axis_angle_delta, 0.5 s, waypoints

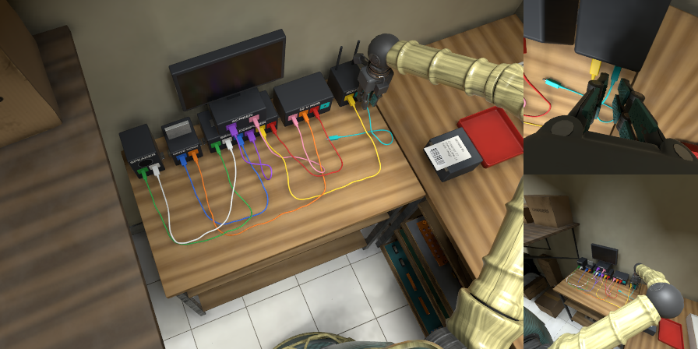R 804 -429 85, 0 0 -100, 1 -100 0, 19. Camera 206 136 1320, 36 -13 -92, -36 -93 -1

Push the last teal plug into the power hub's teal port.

position: -2.7 4.3 0.9; rotation: 0.01 0.00 1.00 38.6
